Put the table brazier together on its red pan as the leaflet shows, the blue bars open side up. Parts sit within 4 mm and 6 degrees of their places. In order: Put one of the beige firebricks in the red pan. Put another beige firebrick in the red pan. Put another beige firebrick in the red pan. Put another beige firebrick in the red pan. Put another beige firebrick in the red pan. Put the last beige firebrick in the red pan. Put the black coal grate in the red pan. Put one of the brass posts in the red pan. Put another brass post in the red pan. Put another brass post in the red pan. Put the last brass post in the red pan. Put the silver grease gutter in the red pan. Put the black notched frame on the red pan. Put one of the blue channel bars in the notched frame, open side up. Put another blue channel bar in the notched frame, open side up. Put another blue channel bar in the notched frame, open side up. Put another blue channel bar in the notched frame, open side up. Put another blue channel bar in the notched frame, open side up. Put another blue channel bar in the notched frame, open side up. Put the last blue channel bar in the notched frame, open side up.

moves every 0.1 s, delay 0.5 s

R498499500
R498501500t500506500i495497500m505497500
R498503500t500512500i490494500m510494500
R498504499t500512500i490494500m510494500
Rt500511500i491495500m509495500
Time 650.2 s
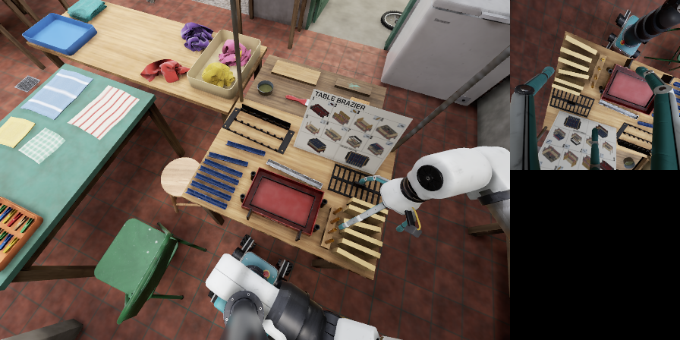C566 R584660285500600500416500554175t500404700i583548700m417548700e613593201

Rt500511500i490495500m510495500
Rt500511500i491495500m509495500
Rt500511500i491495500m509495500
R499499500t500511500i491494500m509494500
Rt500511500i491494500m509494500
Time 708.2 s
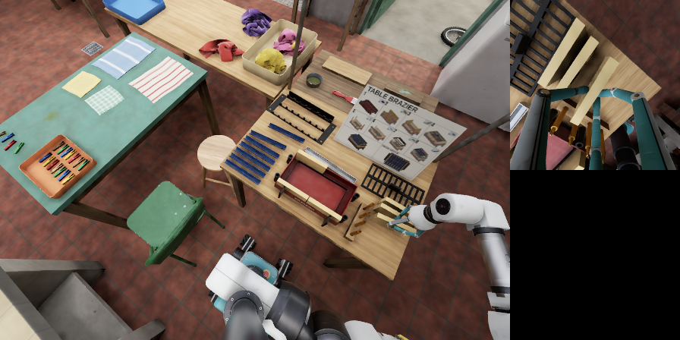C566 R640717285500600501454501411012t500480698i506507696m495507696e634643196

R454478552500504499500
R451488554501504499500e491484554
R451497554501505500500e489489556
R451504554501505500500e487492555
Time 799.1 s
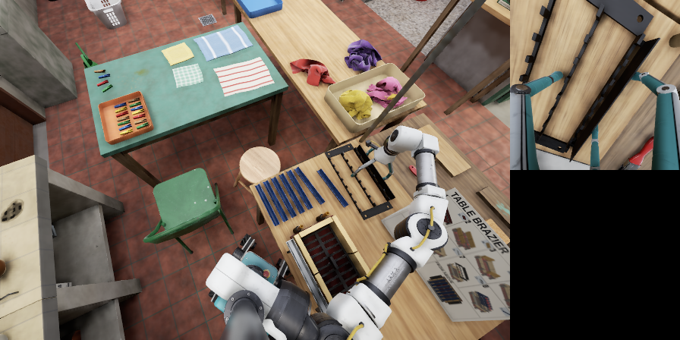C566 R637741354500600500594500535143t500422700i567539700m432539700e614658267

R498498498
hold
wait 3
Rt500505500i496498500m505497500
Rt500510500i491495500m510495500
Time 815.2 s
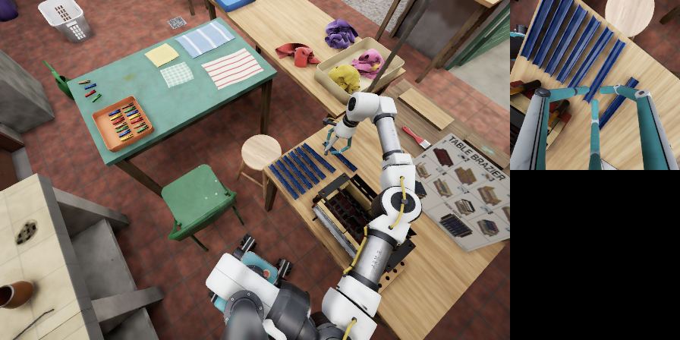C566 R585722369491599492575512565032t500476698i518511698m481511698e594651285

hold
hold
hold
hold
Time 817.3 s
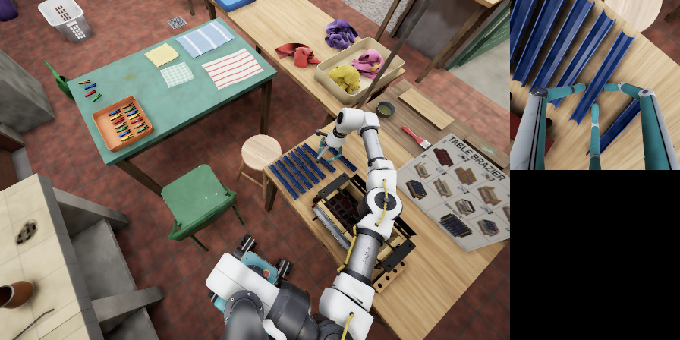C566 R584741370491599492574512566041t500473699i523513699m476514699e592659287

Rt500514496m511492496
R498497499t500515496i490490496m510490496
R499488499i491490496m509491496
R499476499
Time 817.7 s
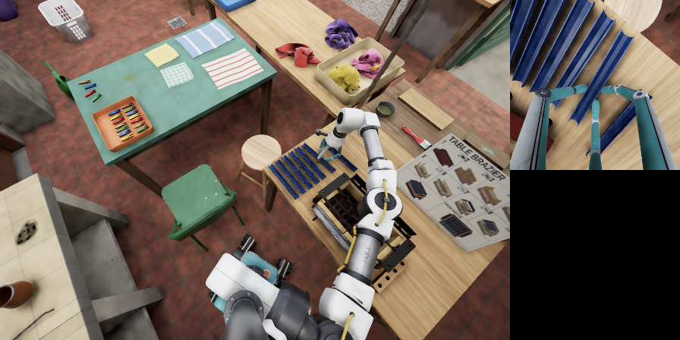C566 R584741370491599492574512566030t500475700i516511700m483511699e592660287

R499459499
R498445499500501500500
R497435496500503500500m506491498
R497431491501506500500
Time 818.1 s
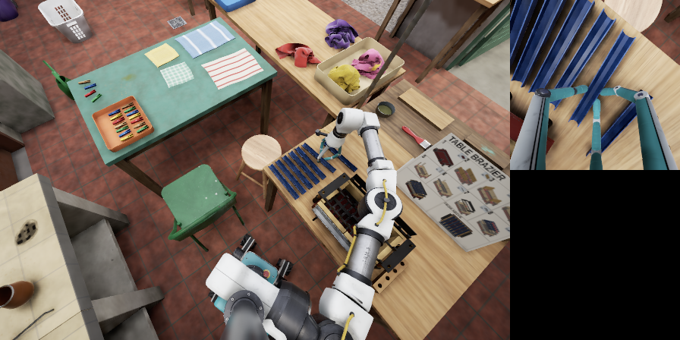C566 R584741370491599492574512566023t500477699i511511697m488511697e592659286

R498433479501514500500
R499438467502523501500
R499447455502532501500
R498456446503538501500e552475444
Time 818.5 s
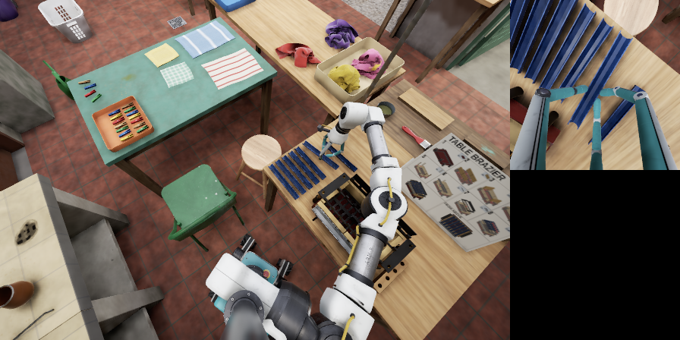C566 R584728370491599492575512565022t500477699i510511697m490511697e593651286

R497465442503542501500
R496472440503543501500
R496478440503544501500i493490497m505490497
R496483440503544500500
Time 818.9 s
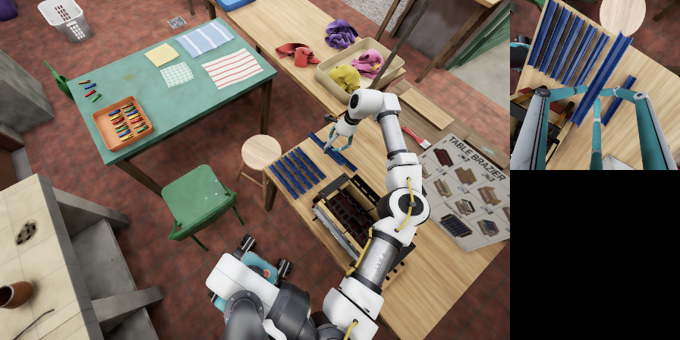C566 R584707364490599496585511552022t500477699i510511697m490511697e605641276

R495488441502544499500
R495491441502544499500
R495496442502544499500e518488448
R495500442502544499500
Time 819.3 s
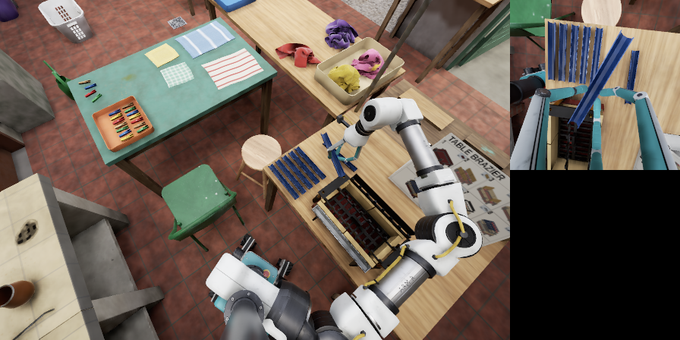C566 R583696347490599505599510510022t500477699i510511697m490511697e619634256

R495506445501542498500
R495513451501538498500m506492496
R496520464500528499500
R498524478500517499500
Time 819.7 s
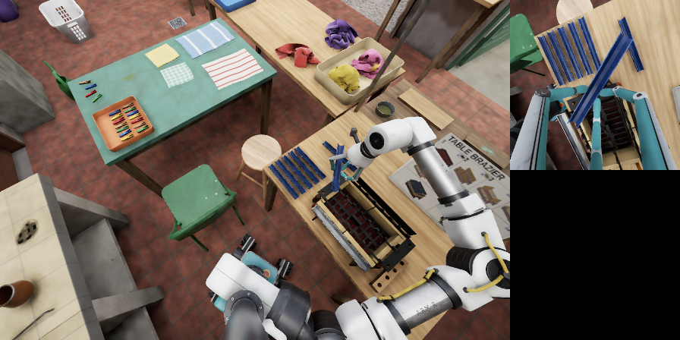C566 R583693329495599512592509462022t500477699i510511697m489511697e627630239

R498518489
hold
R498503498500502500500
Rm505492498
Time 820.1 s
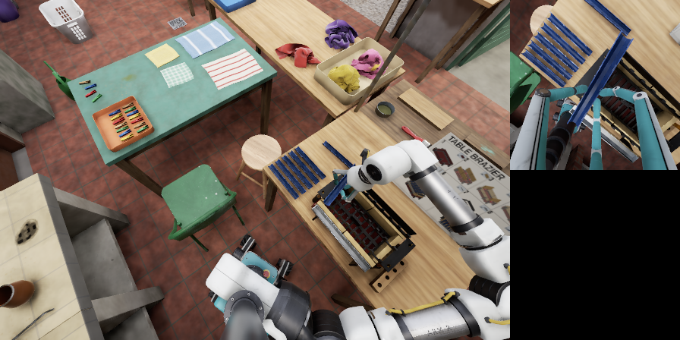C566 R582695312504599515566509426022t500477699i510511697m490511697e630628228

hold
hold
R499502500502500499500
R500506500505499498500
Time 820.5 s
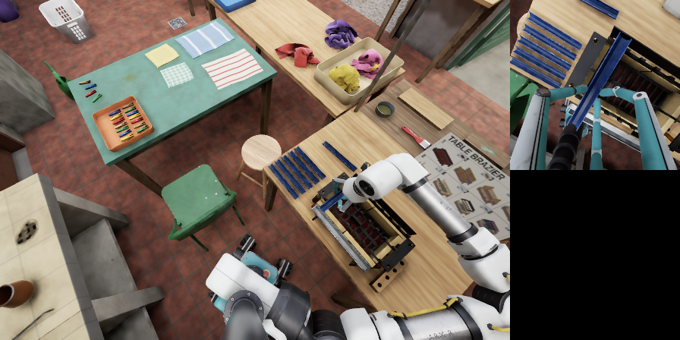C566 R582701308506599515558509419022t500477699i510511697m490511696e631630226

R501510500
R502512501
R502512501
R501512501501500500500
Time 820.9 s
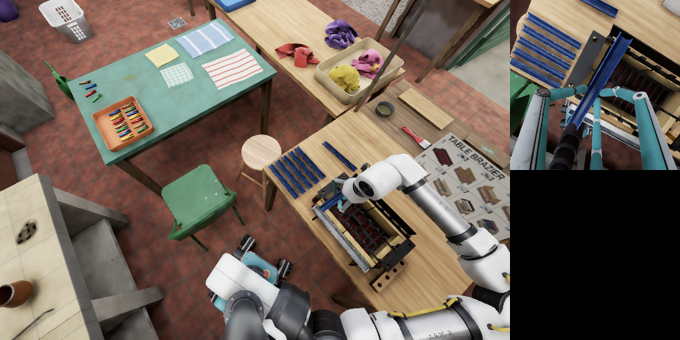C566 R582701308506599515558509419022t500477699i510511697m490511697e631630226

R500508500
hold
hold
Rm504491498
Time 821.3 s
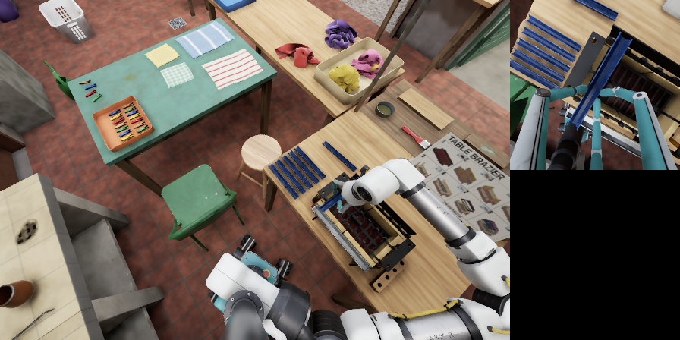C566 R583705308507598519558511420022t500477699i509511697m490511697e632632225

hold
hold
Rt500508498i496495498m502496499
Rt500501500i500500501m501500500
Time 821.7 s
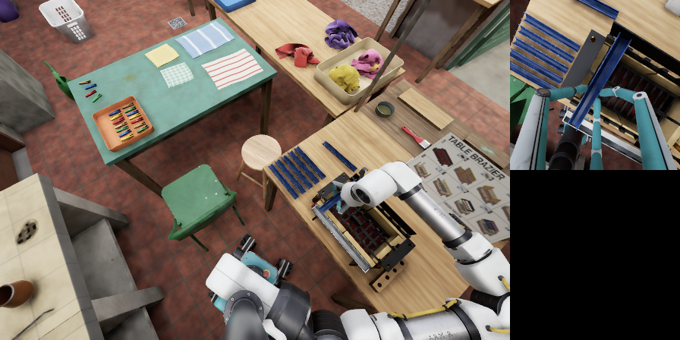C566 R583708309507598520558512420022t500477699i509511697m490511697e632634224

Rt500499500i501500500m499500500
Rt500499500i502500500m498501500
Rt500498500i502501500m497501500
Rt500498500i503501500m497501500
Rt500497500i503501500m497501500
Rt500499500i506502501m495501501
Rt500501500i508501501m493501502
Ri508501501m493500502
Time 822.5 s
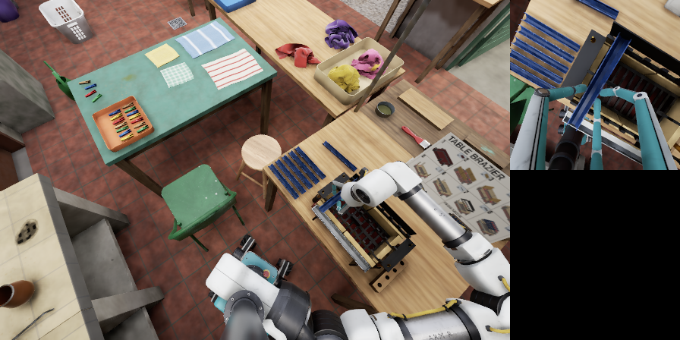C566 R584708309507598520558512420025t500474700i510512698m489512697e632634224

Ri505500501
R499498499i503500501m497500501
R499492499
R499483499
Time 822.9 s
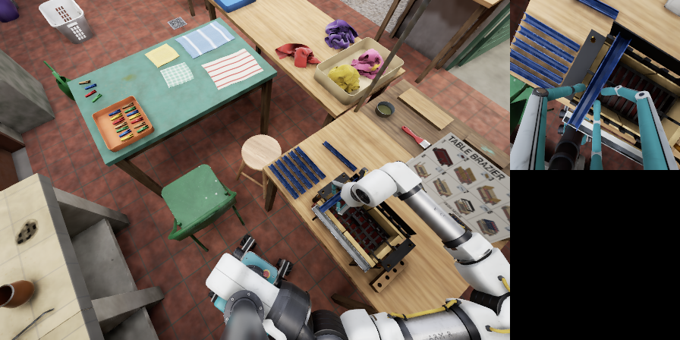C566 R584708309507598520558512420033t500472700i516514698m484513697e632634224

R498469502500498500500e497487497
R497455508499493500500
R495454519499484501500
R493464533498473502500
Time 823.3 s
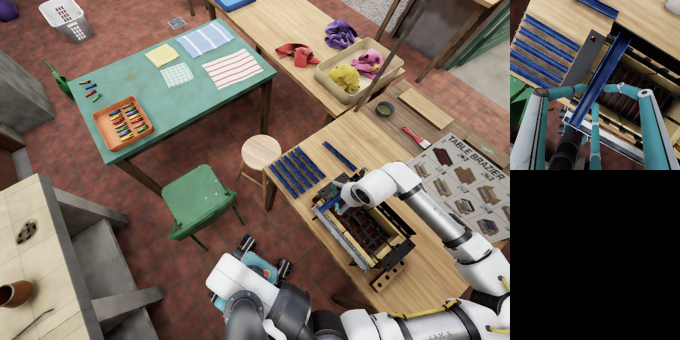C566 R584708309507598520558512420039t500473700i522514699m478513699e632633224

R491482544497465503500
R490498550496460503500
R489511553496458502500
R489521553496457502500e484517552
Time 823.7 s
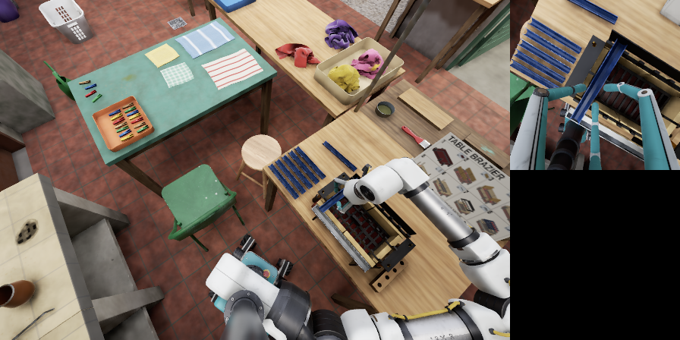C566 R583696311505598519564512424040t500473700i523514700m477513699e631629225

R489528554497457501500
R488534554497457501500
R488540553497457500500
R488544552497458500500
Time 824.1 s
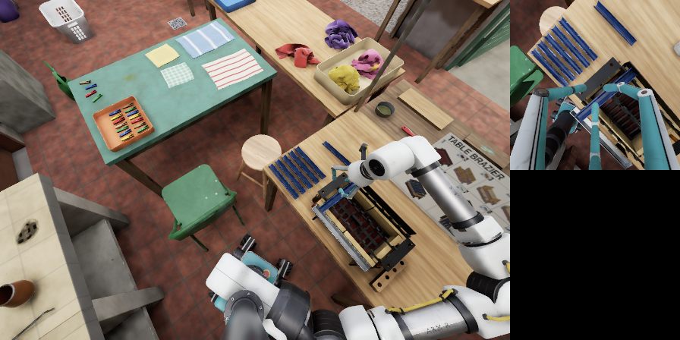C566 R580692324496599516586512450040t500473700i523514700m477513699e627631239

R488548550497460499500
R489550546497463499500
R490551539498467498500
R491549532499473498500
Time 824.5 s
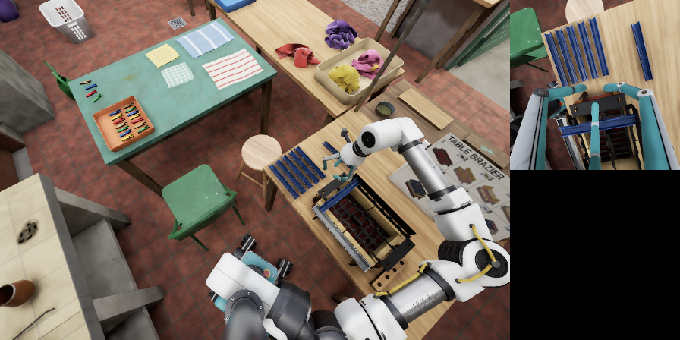C566 R577704343488599505599512500040t500473700i523514700m477513699e620638257

R493545523499480498500
R495539515500487499500
R497529508
R499517503
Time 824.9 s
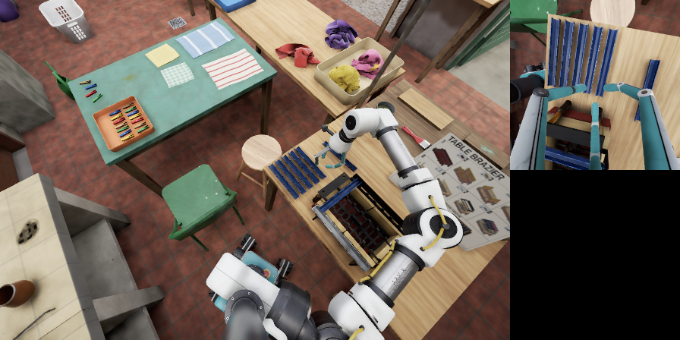C566 R574718356487599497592513537040t500473700i523514700m477513699e608647274

hold
hold
hold
hold
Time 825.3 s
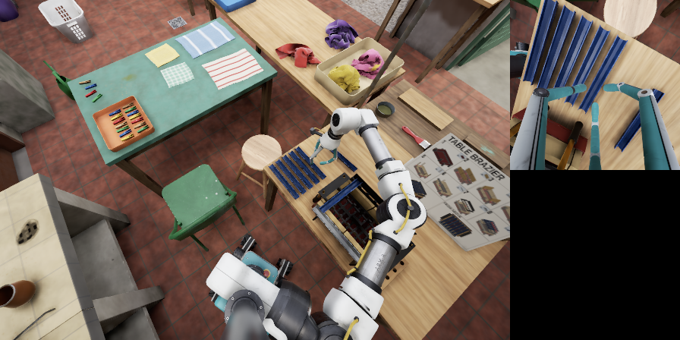C566 R573732363490599492582513556040t500473700i523514700m477513699e600655281

R498505500t500498500i502501500m498501500
R498512500
R498516500
R498515499
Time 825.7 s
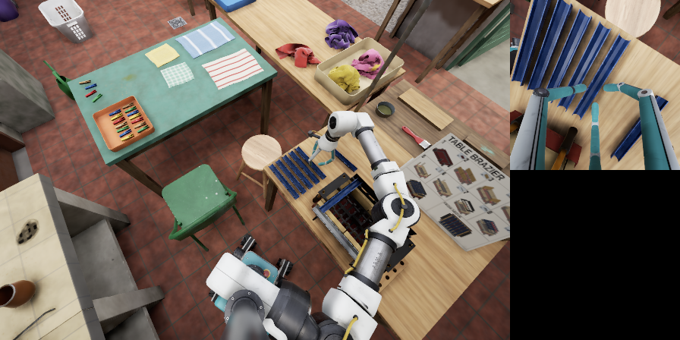C566 R573736363490599493581512557040t500473700i523514700m477513699e600656281

R498510499
hold
hold
R499500500
hold
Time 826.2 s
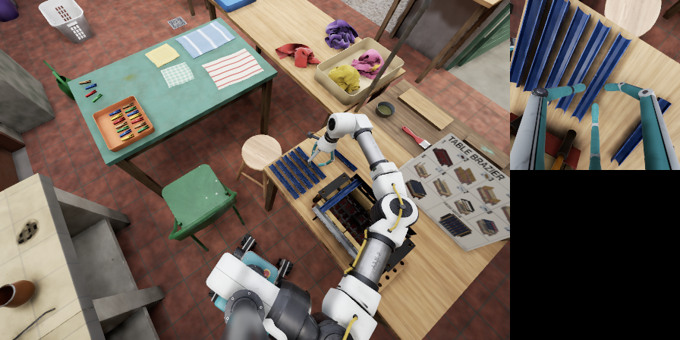C566 R573739364490599493581512557044t500471700i524515700m476514700e600658282

hold
hold
Rt500503500i497498500m502498500
Rt500509500i493495500m507495500
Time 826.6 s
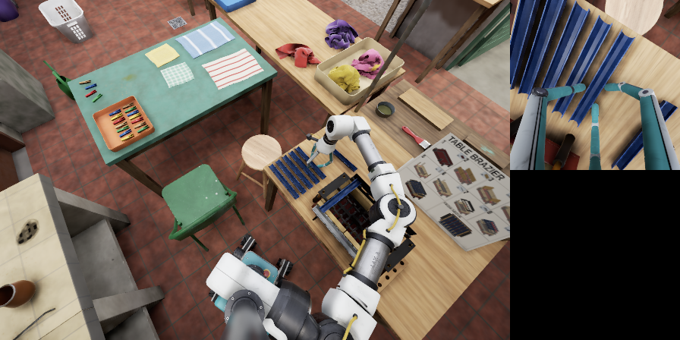C566 R572742364490599493581512557044t500471700i524515700m476514700e600659282

Rt500512500i489494500m510494500
Rt500501500i499499500m502499500
Rt500505498i496496498m504496498
R499499499t500510495i492492495m509492495
R499497499t500513496i488490495m512490495
R499487499t500513496m510491496
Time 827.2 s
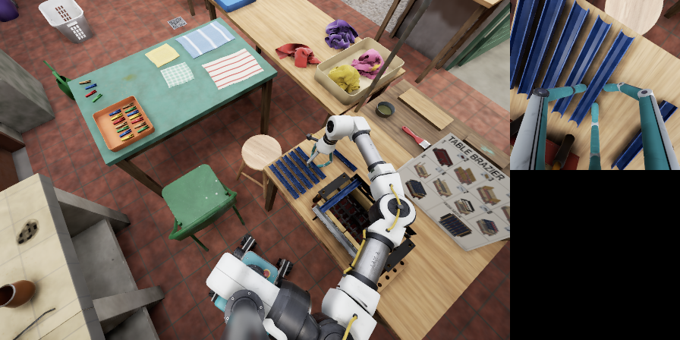C566 R572742364490599493581512557035t500476700i520512700m479512700e600659282

R499474499t500514496i492490497m507490497
R498456499i494490497
R499442497500501500500t500513497i495489498m505489498
R500432492500505500500
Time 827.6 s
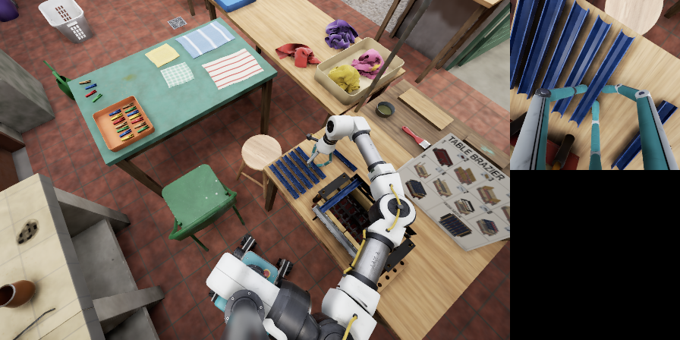C566 R572742363490599493581512557028t500477699i516511698m484511698e600659282

R503430483501511500500i496489497m504488497e517463483
R506433471502519500500
R509439459503527501500
R512448448503535501500i491493496m510493496
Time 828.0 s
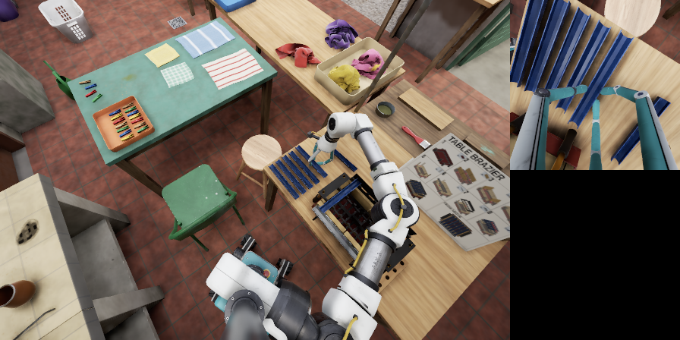C566 R573733363490599493581512557025t500477699i513510698m486511698e600653281

R513456440504540501500
R514466436504543500500
R513473434504544500500
R513481434504545499500t500514496i495491497m505491497e533486429
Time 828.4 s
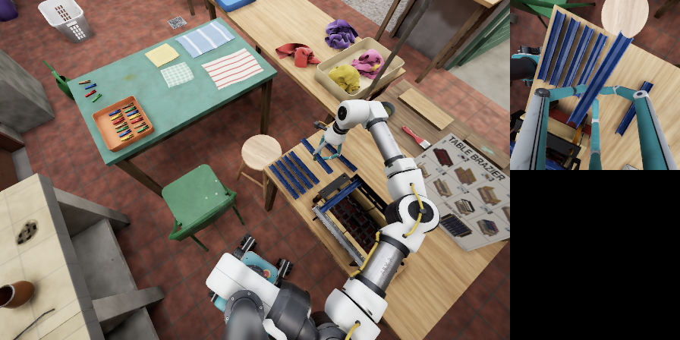C566 R574711357490599496588511545025t500475700i513509698m486509698e609641272

R513488434504546499500e527488430
R513495434504546498500
R512500435503546498500m504490498
R511506439503543497500
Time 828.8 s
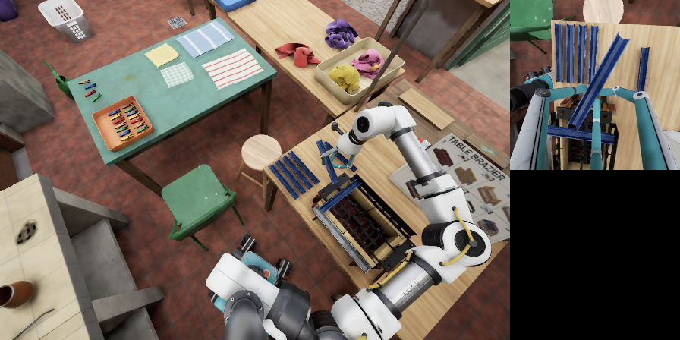C566 R578697340490599506599510504022t500476699i510510697m489510697e623634251

R510511445502539497500
R507517457501531498500i496490497
R505520470500522498500
R502515483500513499500
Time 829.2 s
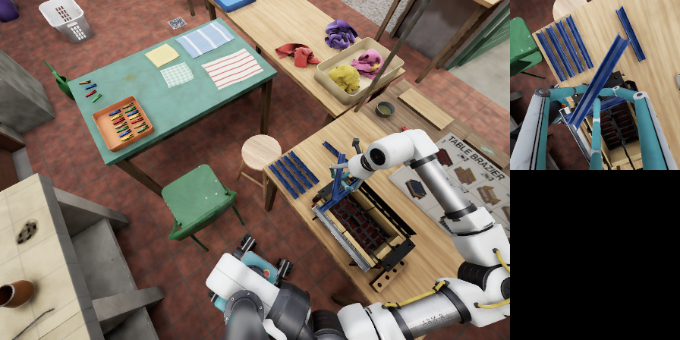C566 R583694320497599516589509456022t500476699i510510697m489510697e630630229

R500508492
Ri497490498m504489497
hold
hold
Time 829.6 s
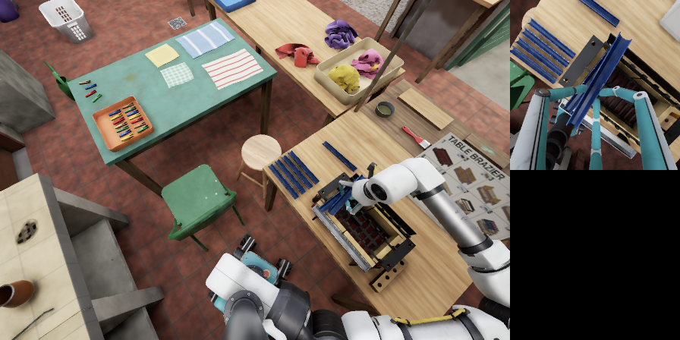C566 R588698303507598518564509424022t500476699i510510697m489510697e633632217

hold
hold
R500505501
R501512501501499501500i498490498m503489498e502505492
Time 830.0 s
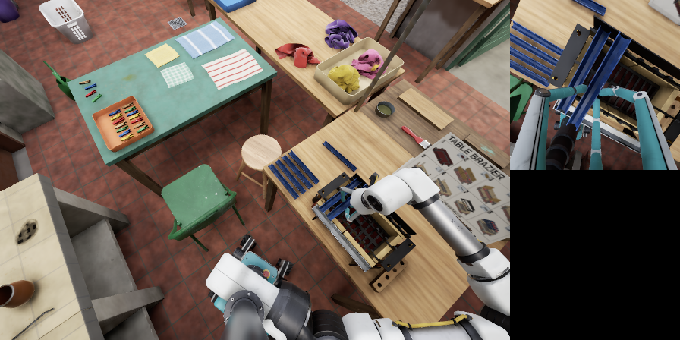C566 R588701300509598517558509419022t500476699i510510697m489510697e633632216

R502517501e503509492
R502516500e502507493
R501511500e502507495
hold
hold
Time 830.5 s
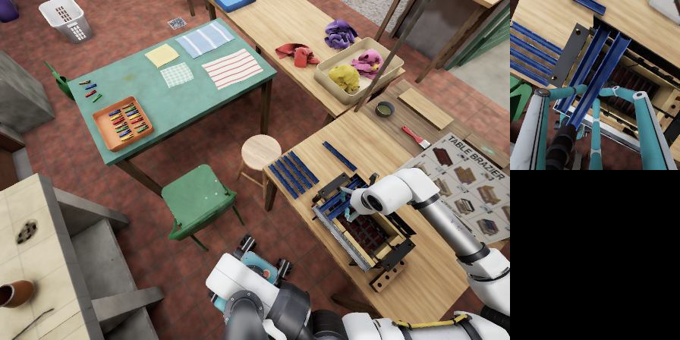C566 R589702300509598517558509419022t500476699i510510697m489510697e633633216

hold
Rt500511497i498493498m502493498
Rt500504499i500497499m500497499
Rt500499500i501500500m499500500
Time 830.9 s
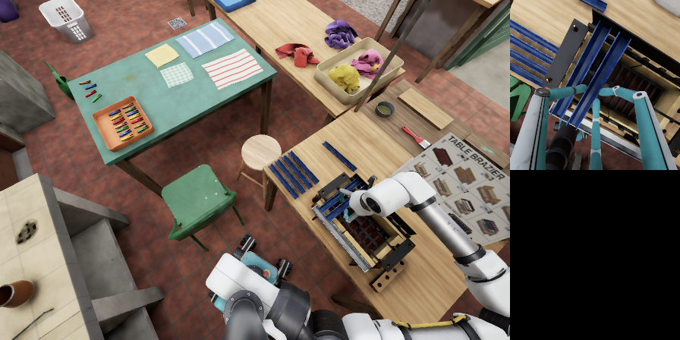C566 R589707300508598518558510419022t500476699i510509697m489509697e634635215

Rt500499500i501501500m499501500
Rt500499500i502501500m498501500
Rt500498500i503501500m497501500
Rt500497500i504501501m496501501
Rt500497500i502501500
Rt500497500m499500500
Rt500497500
R499496500t500496500
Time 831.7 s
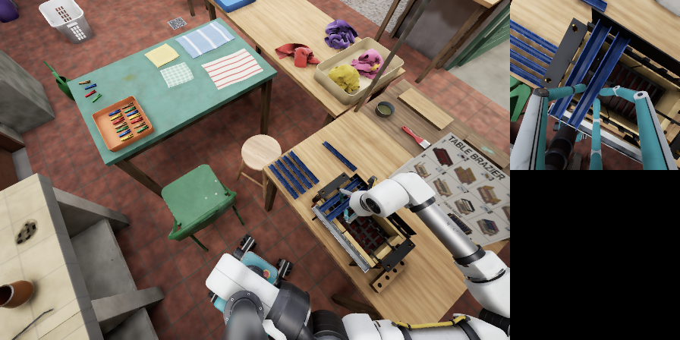C566 R589707300508598518558510419027t500473700i512511697m487511697e634635215

R499487500
R498476501500499500500
R495463508500493500500
R491456517499486501500t500502501i504501501m496502501
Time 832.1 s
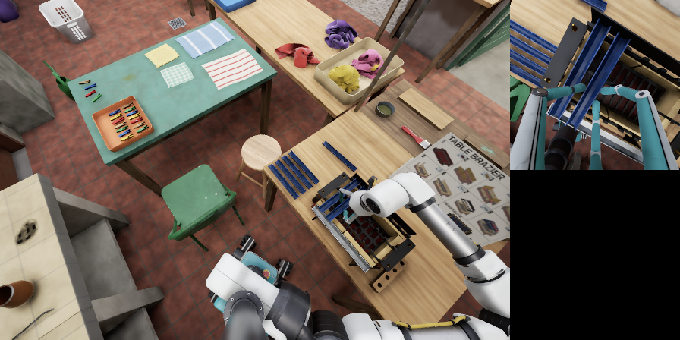C566 R589708300508598518558510419031t500472699i514512697m484511698e634635215

R485463531498475502500t500504500i506502501m494502501
R480477543497467502500t500504500i507501502m494502502e493494538
R477494551497460503500t500503500e490501549
R475505555497458503500i503500501m498500501e488505553
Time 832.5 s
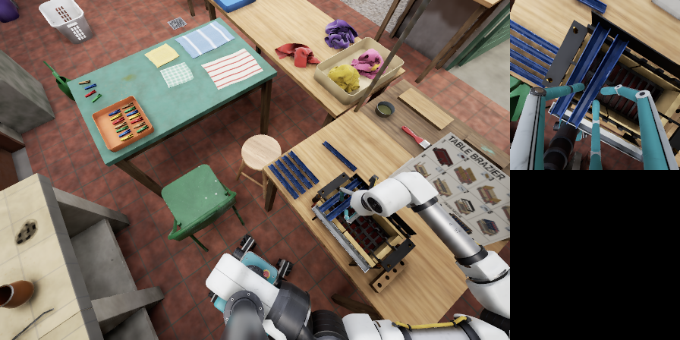C566 R589703300508598518559510420033t500468699i514512697m485511697e633633215

R474515556497457503500
R474521556497457502500
R474527556496456501500
R474532556496456501500
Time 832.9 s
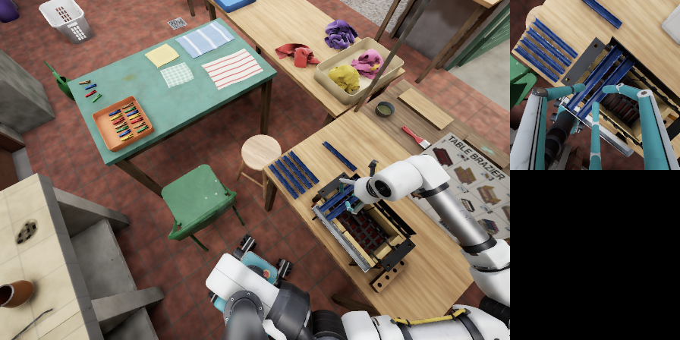C566 R585693311501599516579510439039t500472699i521513699m479514699e630630227

R474538554496458500500
R475542552497460500500
R477547547497463499500
R479550542498467499500
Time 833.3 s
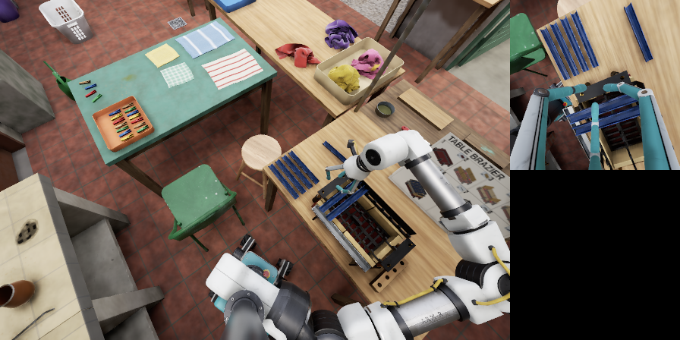C566 R577698328491599510598511481039t500474700i523513699m477513700e625634247

R482550534498473499500
R486548525499479499500
R491543516500486499500
R494536509
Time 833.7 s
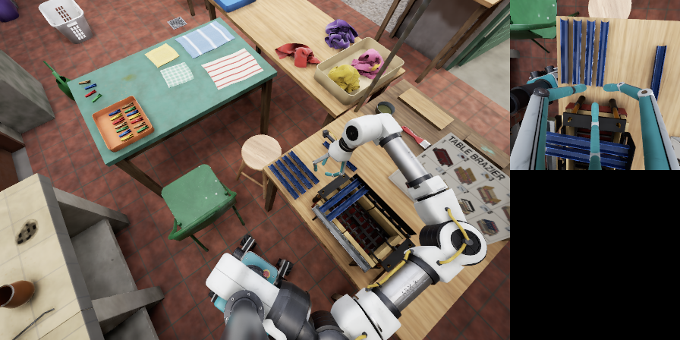C566 R569710345488599499596512527039t500474700i523513699m477513700e613642267

R497524504
R498513501501499500500
hold
hold
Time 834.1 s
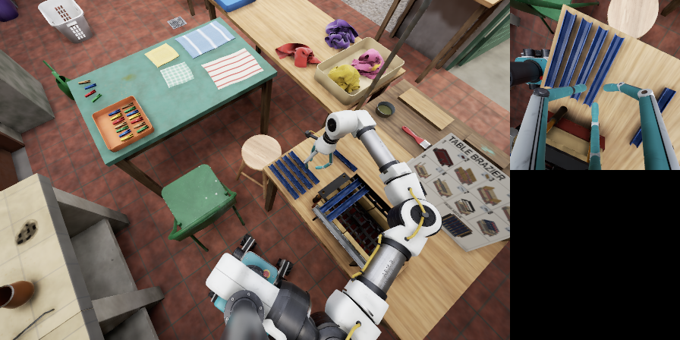C566 R564727355490599493584512553039t500474700i523513699m477513700e604651278

hold
hold
R499505500t500498500i502501500m498501500
R499512500
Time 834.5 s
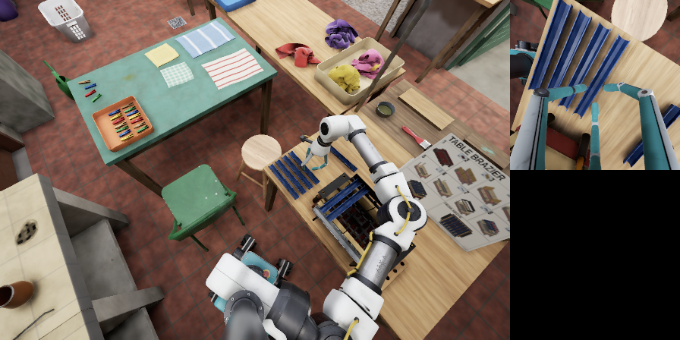C566 R564735357490599493581512557039t500474700i523513699m477513700e603654279

R499516500
R498516500
R498510500
hold
hold
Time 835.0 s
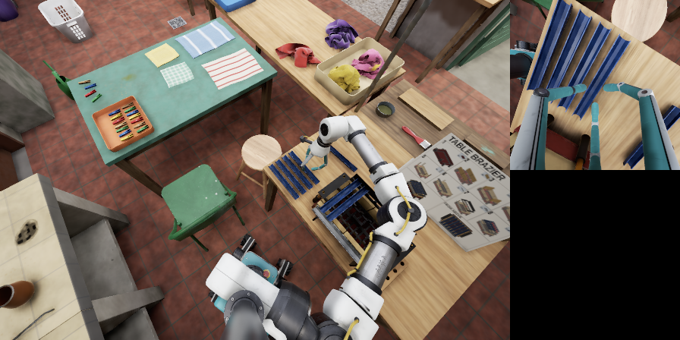C566 R564736357490599493581512557043t500472700i524514699m476514700e603655279

hold
hold
hold
hold
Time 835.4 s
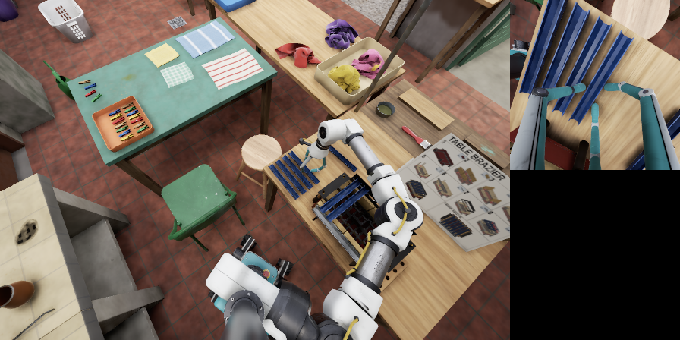C566 R563741357490599493581512557044t500472700i524514699m476514700e602658279

Rt500506500i495497500m505497500
Rt500512500i490495500m510494500
Rt500513500i490494500m510494500
Rt500503499i499498499m502498499
Rt500507496i495494496m506494496
Rt500512494i489490494m511490494
R499493499m511489495e499495502
